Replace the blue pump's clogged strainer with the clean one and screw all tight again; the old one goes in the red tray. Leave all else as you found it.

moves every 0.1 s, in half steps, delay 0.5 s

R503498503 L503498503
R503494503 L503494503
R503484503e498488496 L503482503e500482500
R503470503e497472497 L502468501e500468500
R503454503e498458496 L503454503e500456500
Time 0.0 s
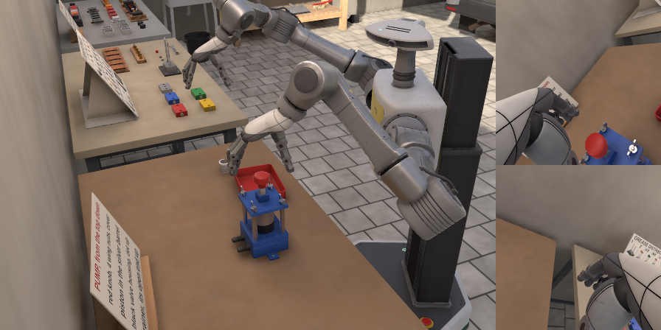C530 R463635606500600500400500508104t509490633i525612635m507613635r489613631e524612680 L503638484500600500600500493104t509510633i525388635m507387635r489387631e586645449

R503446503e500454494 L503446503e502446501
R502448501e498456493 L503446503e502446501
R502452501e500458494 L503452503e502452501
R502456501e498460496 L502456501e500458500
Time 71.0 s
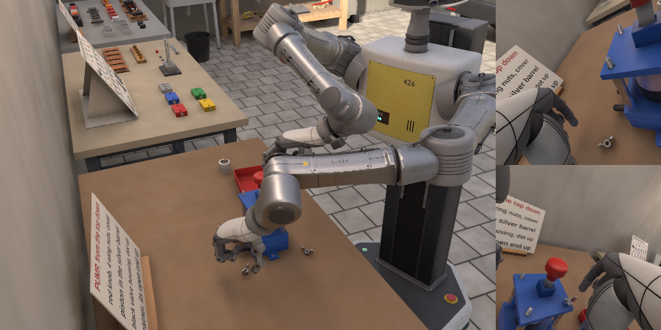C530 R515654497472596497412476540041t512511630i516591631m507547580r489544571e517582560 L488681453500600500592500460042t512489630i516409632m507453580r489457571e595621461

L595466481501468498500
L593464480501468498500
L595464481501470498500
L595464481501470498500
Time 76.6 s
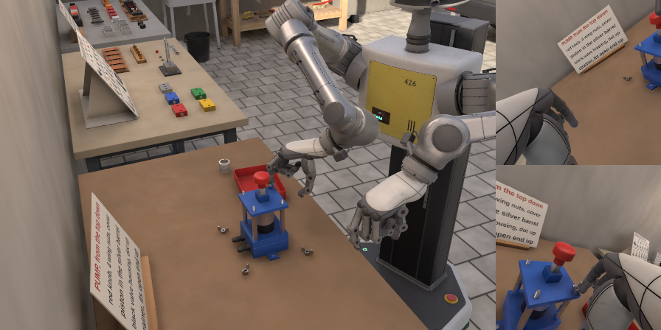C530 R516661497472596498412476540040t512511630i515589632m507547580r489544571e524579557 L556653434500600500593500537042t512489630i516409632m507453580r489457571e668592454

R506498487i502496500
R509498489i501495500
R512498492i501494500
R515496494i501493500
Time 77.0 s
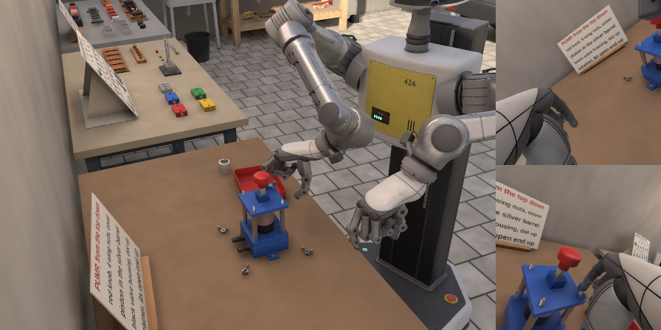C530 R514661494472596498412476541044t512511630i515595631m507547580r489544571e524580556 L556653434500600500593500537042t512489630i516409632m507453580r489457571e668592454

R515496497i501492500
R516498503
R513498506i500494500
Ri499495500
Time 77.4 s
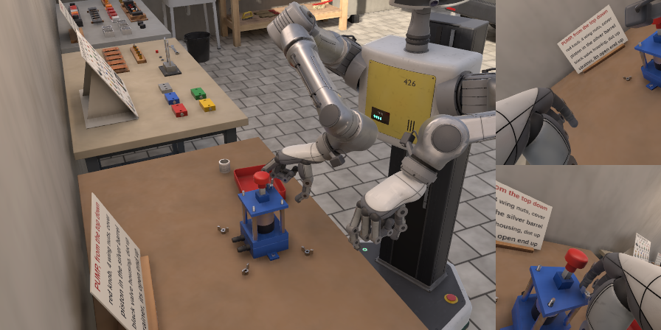C530 R514662491472596498412476541044t512511630i516596631m507547580r489544571e526582555 L556653434500600500593500537042t512489630i516409632m507453580r489457571e668592454

hold
Ri499499500
Ri499500500
Ri498501500
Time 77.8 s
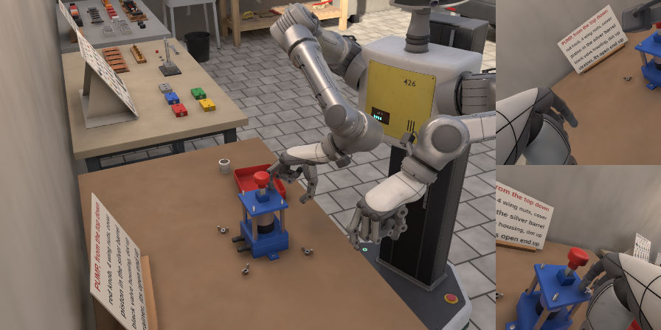C530 R517661490472596497412476540042t512511630i518591631m507547580r489544571e528582553 L556653434500600500593500537042t512489630i516409632m507453580r489457571e668592454

R505498507
R509498511
R510498513i499501499
R510498516
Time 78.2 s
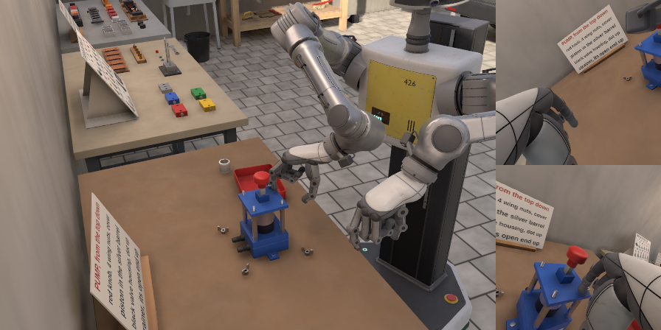C530 R518661490472596497412476540040t512511630i517588632m507547580r489544571e528581553 L556653434500600500593500537042t512489630i516409632m507453580r489457571e668592454

R507498519i499501500
R503498518i499501500
R500498518
R496498517i499502500
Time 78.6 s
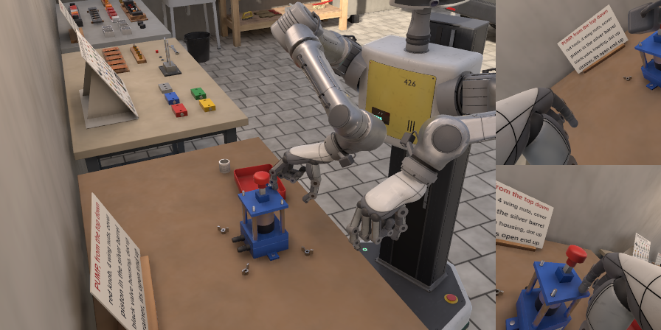C530 R519661491472596497412476540041t512511630i516589632m507547580r489544571e528581554 L556653434500600500593500537042t512489630i516409632m507453580r489457571e668592454

R491498516
R488498514
R485500511i499503500
R485500508i499504500
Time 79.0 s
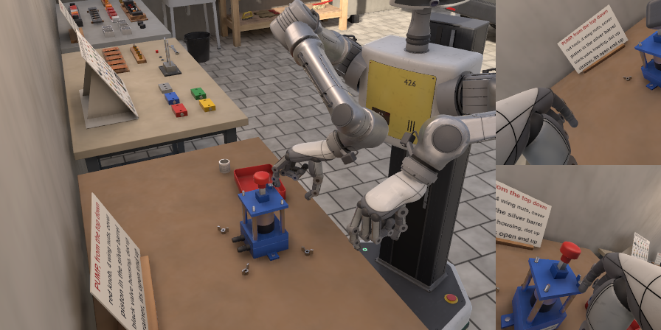C530 R520661494472596497412476540041t512511630i516589631m507547580r489544571e527580555 L556653434500600500593500537042t512489630i516409632m507453580r489457571e668592454

R483500504
R483498499i500505500
R484498494
R487498491i501505501
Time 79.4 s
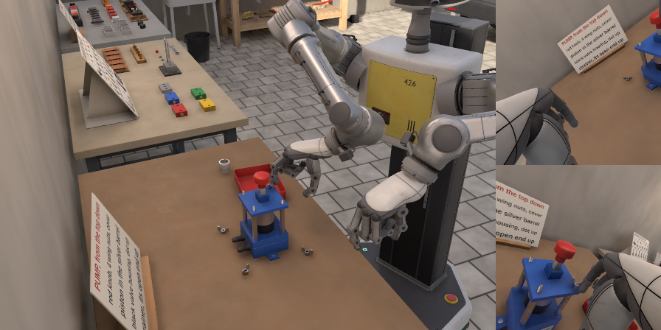C530 R519661496472596497412476540040t512511630i516588631m507547580r489544571e526579556 L556653434500600500593500537042t512489630i516409632m507453580r489457571e668592454

R489500488i502504501
R492500485
R494500485i503500500
R500498484i503498500
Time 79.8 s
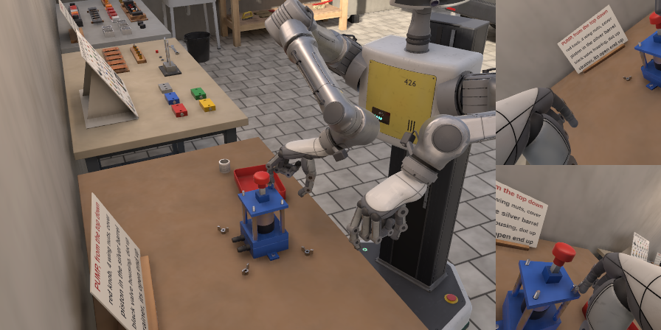C530 R516661497472596498412476540040t512511630i515589631m507547580r489544571e524579557 L556653434500600500593500537042t512489630i516409632m507453580r489457571e668592454

R506498487i502496500
R509498489i502495500
R512498492i501494500
R514498496i501493500
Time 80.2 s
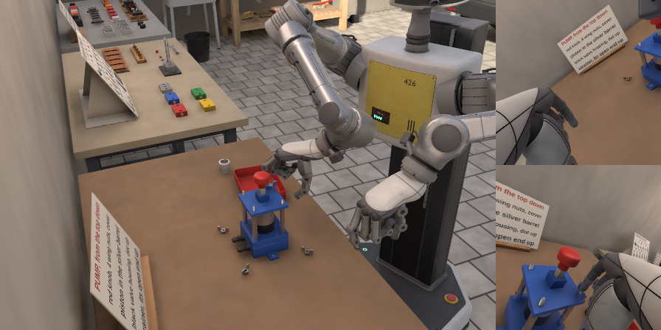C530 R514661494472596498412476541043t512511630i515595632m507547580r489544571e524580556 L556653434500600500593500537042t512489630i516409632m507453580r489457571e668592454

R516496500i500493500
R516498503i500493500
R516498506i499494500
R515498510i499495499
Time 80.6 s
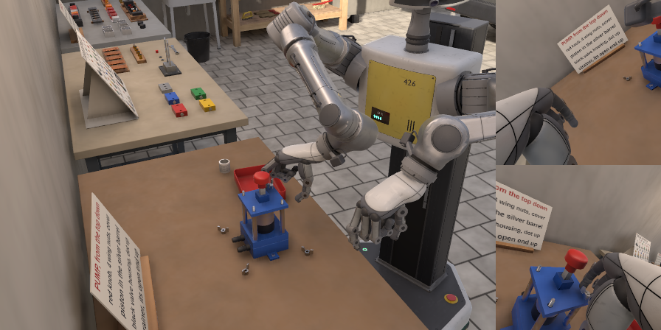C530 R514661491472596498412476541044t512511630i517596632m507547580r489544571e526582555 L556653434500600500593500537042t512489630i516409632m507453580r489457571e668592454

R512498513
R509498518i499497500
R507498519i498499500
R504498520i498500500
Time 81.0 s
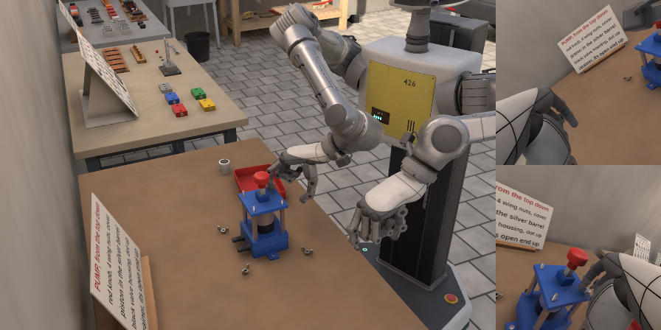C530 R517661490472596497412476540042t512511630i518592632m507547580r489544571e527582554 L556653434500600500593500537042t512489630i516409632m507453580r489457571e668592454

R500498518i498502500
R494498519
R490498518i499503500
R488496514i499504500
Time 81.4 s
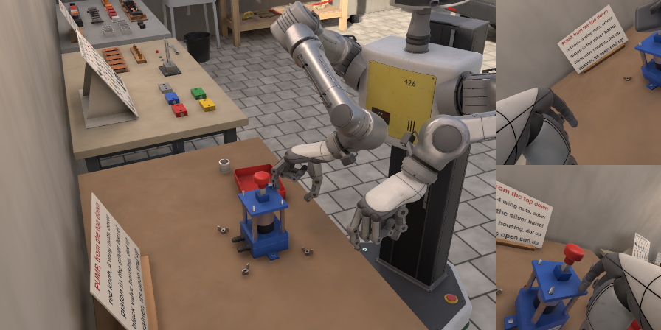C530 R520661492472596497412476540040t512511630i517587631m507547580r489544571e528581554 L556653434500600500593500537042t512489630i516409632m507453580r489457571e668592454

R488496511i499505500
R485496508i499506500
R483498504
R482498500i500506500
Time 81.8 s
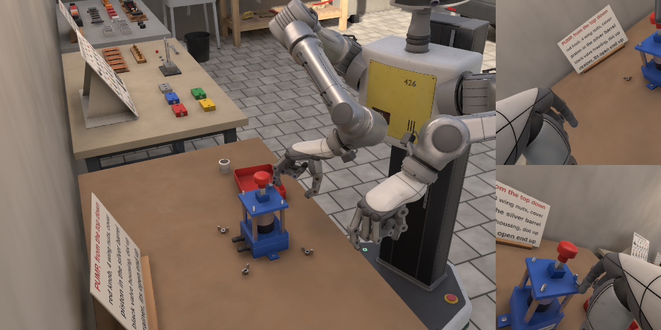C530 R520661495472596497412476540039t512511630i516587631m507547580r489544571e526579556 L556653434500600500593500537042t512489630i516409632m507453580r489457571e668592454

R483498496i501503500
R488498492i501499500
R493498489i501498500
R495498488
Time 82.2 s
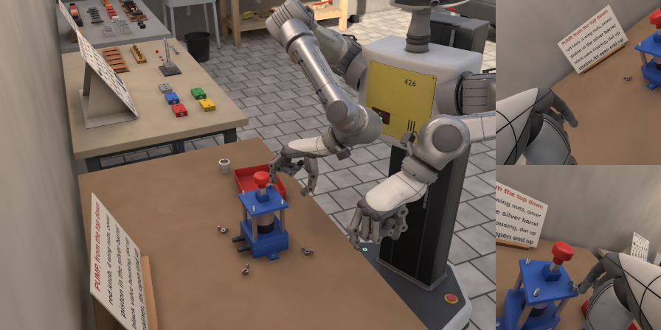C530 R518661497472596497412476540040t512511630i515588631m507547580r489544571e524579557 L556653434500600500593500537042t512489630i516409632m507453580r489457571e668592454

R498498490
R498498493i500499500
R497498497
R492498506
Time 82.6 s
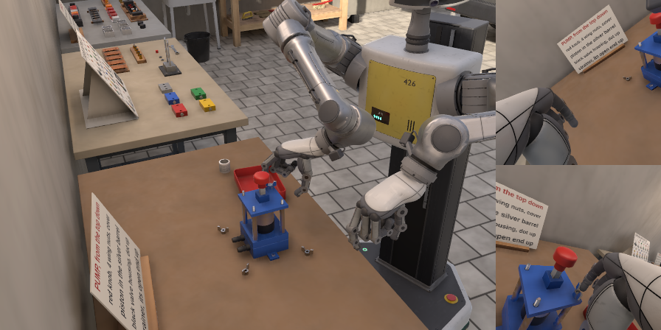C530 R514661496472596498412476540042t512511630i516593631m507547580r489544571e523579558 L556653434500600500593500537042t512489630i516409632m507453580r489457571e668592454

R492498509
R495498506
hold
hold
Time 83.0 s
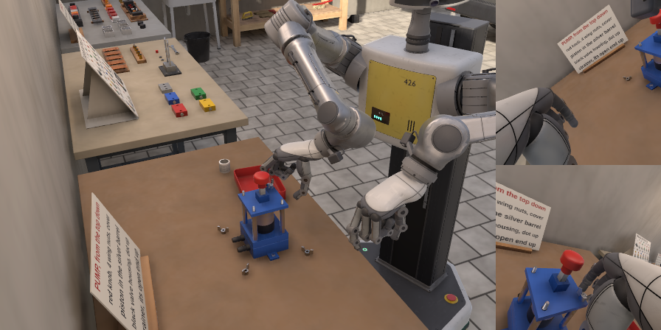C530 R513661493472596498412476540042t512511630i516591631m507547580r489544571e524581556 L556653434500600500593500537042t512489630i516409632m507453580r489457571e668592454

hold
hold
hold
R500498506
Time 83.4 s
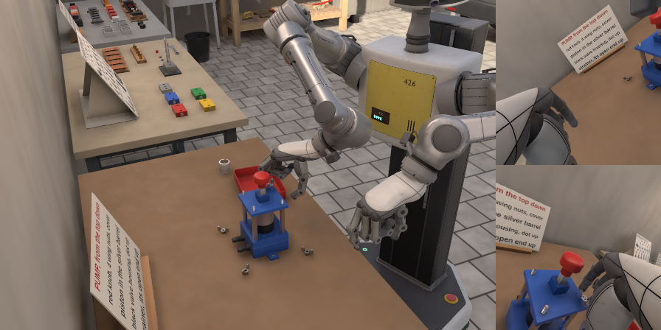C530 R512661493472596497412476540041t512511630i516591631m507547580r489544571e523580557 L556653434500600500593500537042t512489630i516409632m507453580r489457571e668592454

hold
R499498504
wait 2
R494496516501496493500t500502498i500498498
R488492527503492484500t501505495i500495495
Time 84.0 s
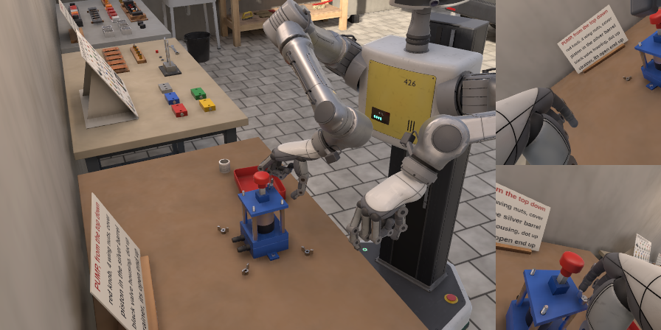C530 R512661494472596497412476540041t512511630i516591631m507547580r489544571e523580557 L556653434500600500593500537042t512489630i516409632m507453580r489457571e668592454

R485492530501490480500t502508493i500492493
R487494528501490480500t502509495i500491495
R489496522503490481500t502509497i501490497e470494532
R490498518504490483500i501490499
R494500513503490481500t501504500i501495500
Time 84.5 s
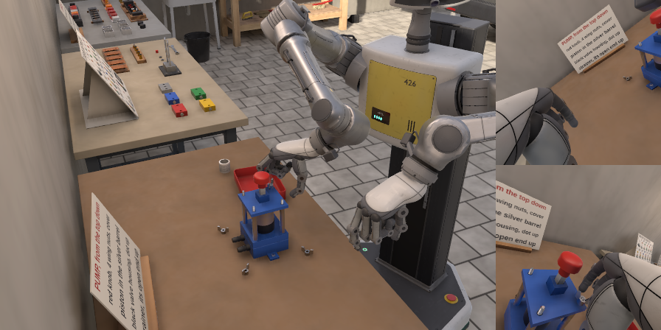C530 R511660495476597498410479538039t513513629i516589630m507547580r489544571e522580559 L556653434500600500593500537042t512489630i516409632m507453580r489457571e668592454

R494502510503492481500t500503500i500497500
R495502506502496488500t501504500
Rt500500499i501495499
Rt500509497i502486495m500500497r500500498
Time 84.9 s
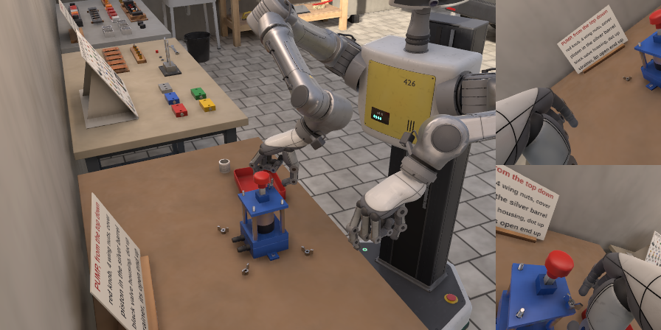C530 R509660500490599498405491531022t515523622i517577624m507547580r489544571e513577567 L556653434500600500593500537042t512489630i516409632m507453580r489457571e668592454

Rt500501500i500499500m499500500r500500501
Ri500502502m500500501r500500501
Rt500500502i499502503
Rt500504501i500496501
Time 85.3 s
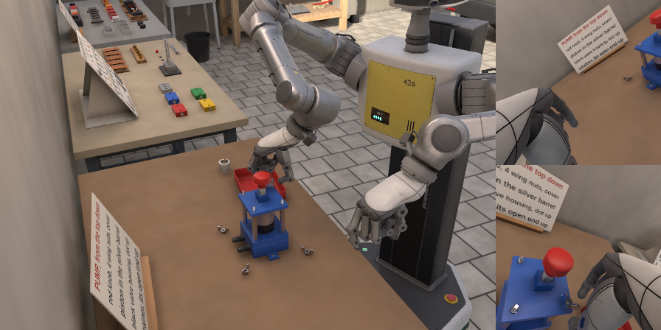C530 R508660502500600500404500526016t516528622i518572624m507547580r489544571e508578572 L556653434500600500593500537042t512489630i516409632m507453580r489457571e668592454

Rt501505500i501495500
Rt501506500i501494500
Rt501506500i501495500
Rt501505500i500495500
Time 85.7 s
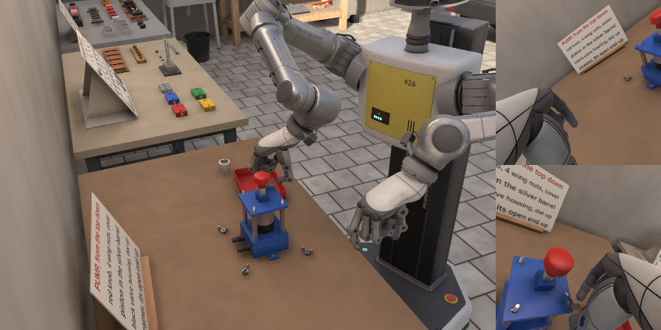C530 R508660501500600500404500527012t516529622i518569623m507547580r489544571e508578572 L556653434500600500593500537042t512489630i516409632m507453580r489457571e668592454

Rt501506500i500494500
Rt501506500
Rt501506500
Rt501507497i502492495m500500499r500500499
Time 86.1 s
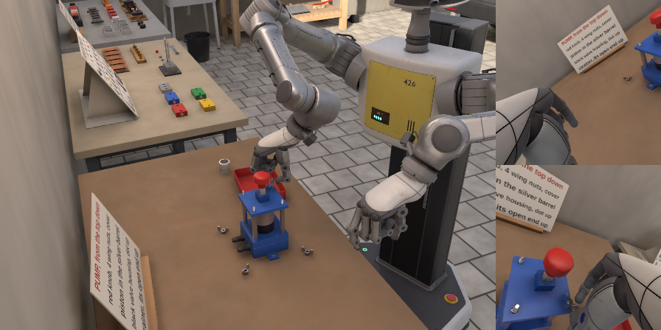C530 R508660501500600500404500527003t517536623i519562624m507547580r489544571e508578572 L556653434500600500593500537042t512489630i516409632m507453580r489457571e668592454

Rt501513493i503485490m500500497r500500497
R500498503500496500500t502519490i504480486m500500496
R499496504500484500500t502518491r500500497
R499496504500470500500t502518492m500500497r500500497
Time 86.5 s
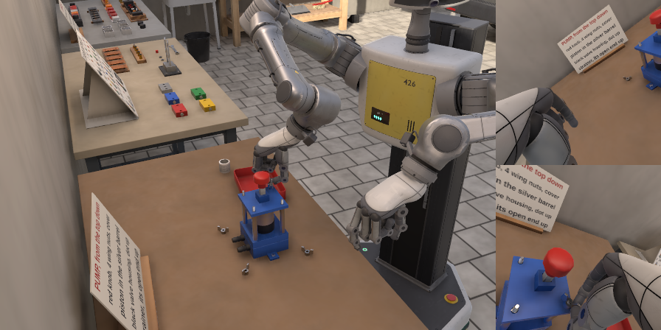C530 R508660501500600500404500527000t518541623i519558625m507547580r489544571e508578572 L556653434500600500593500537042t512489630i516409632m507453580r489457571e668592454

R497496503500464500500t502518492m500500497r500500497
R497494503500466500500t502518492m500500497r500500497
R499486504498478499500t502518492m500500497r500501497
R500476503t502518492m500500497r500501497
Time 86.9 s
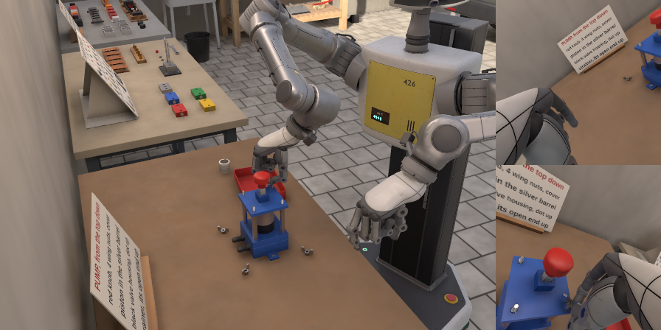C530 R508660502500600500403500524000t519543622i521557623m507547577r489544569e508578572 L556653434500600500593500537042t512489630i516409632m507453580r489457571e668592454

R502468504500498500500t502518492m500500497r500501497
R500468503t502518491m500500497
R500478503t502518491m500501498r500501498
Rt502518491i503481488
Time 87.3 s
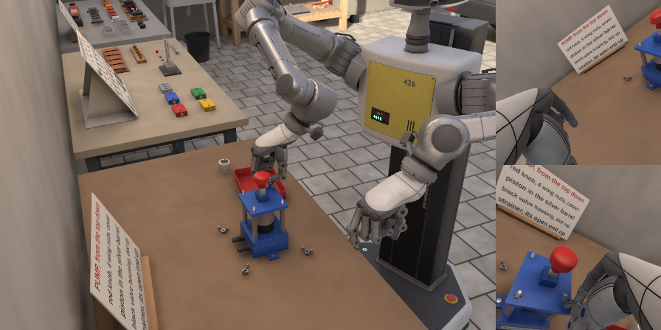C530 R507659502500600500400500500000t519543622i520557623m507547573r489544565e505576577 L556653434500600500593500537042t512489630i516409632m507453580r489457571e668592454

Rt502518492m500502499r500502499
Rt502518492
Rt502518492
Rt502518491 Lt500502501i501497501m500500504
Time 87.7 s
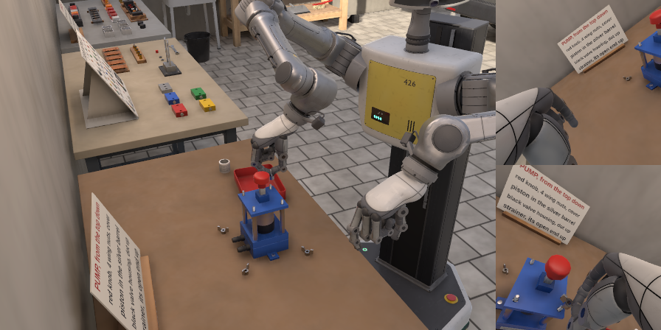C530 R507653502500600500400500498000t519543622i520556623m507547569r489545561e505574579 L556653434500600500593500537042t512489630i516409632m507453580r489457571e668592454

Rt502518491 Lt498508503i504489504m499496523
Rt502518491 Lt497514504i505484504m499472546
Rt502518492 Lt497517502i506487502m500446547
Rt502518492 Li506490500m501443528
Rt502518492 Lt499506499m501462507
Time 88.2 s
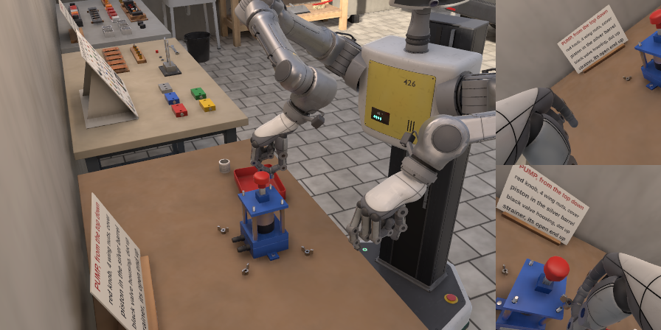C530 R507653502500600500400500498000t518543622i520556623m507549568r489547560e505573580 L556653434500600500593500537042t512489630i516409632m507453580r489457571e668592454

Rt502518491 Lm501483500
Rt502518491
R500498503500502500500t502518491
R504498508500510500500t502518492
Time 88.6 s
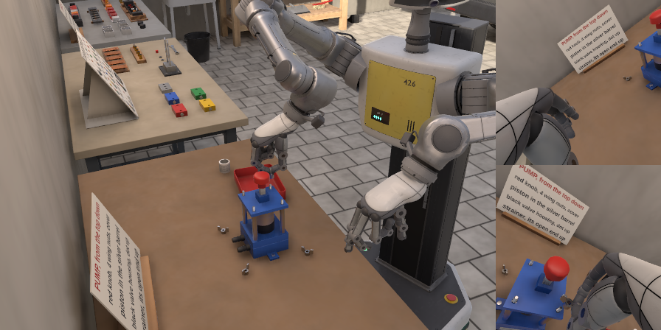C530 R507653502500600500400500498000t518543622i520556623m507549568r489547560e505573580 L556653434500600500593500537088t509507634i522392636m506414633r489457571e668592454

R510498513500518500500t502518492
R517500517500528500500t502518492
R520502520500534500500t502518491
R519504518500538500500t502518491
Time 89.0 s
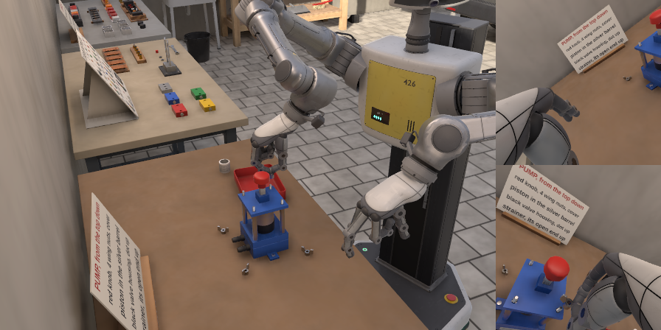C530 R507653502500600500400500499000t519543621i520556623m507549568r489547560e505573580 L556653434500600500593500537104t509510633i525389635m507387635r489457571e668592454

R516510519500536500500t502518491
R519530521500530500500t502518492
R520552522500522500500t502518492
R519578518500512500500t502518492e499538470
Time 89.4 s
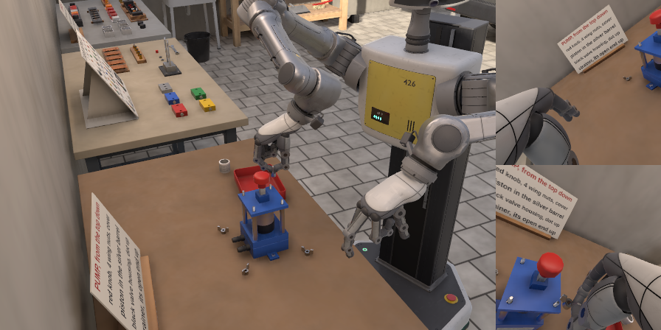C530 R510653504500600500401500515000t518543622i520556623m507549568r489547560e507573578 L556653434500600500593500537104t509510633i525389635m507387635r489457571e668592454

R512596513t502518491e496548468
R508604509t502519491e493558465
R506602508t502519491
R506586508t502518492
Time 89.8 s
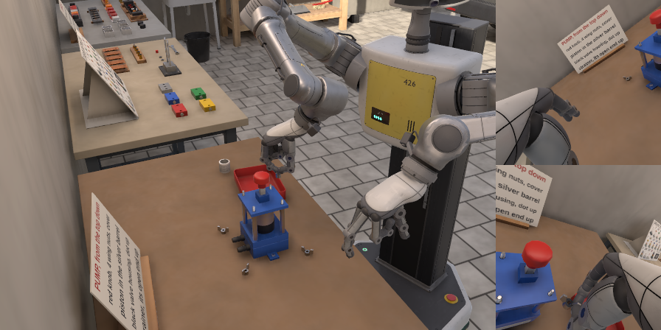C530 R514658508500600499408500538000t518543622i520556623m507549568r489547560e509575573 L556653434500600500593500537104t509510633i525389635m507387635r489457571e668592454

R502568507t502518492
R502548504t502518491
R500530503t502519491
R500514503
